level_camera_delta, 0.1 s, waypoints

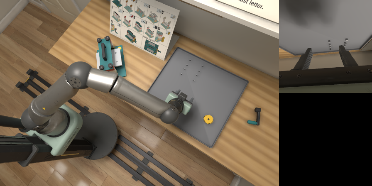R 109 850 237, 40 75 53, -80 0 60, 64. Base. Camera 958, -13 95 29, 99 14 0

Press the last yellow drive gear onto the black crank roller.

R583517424522516481500 B500500500
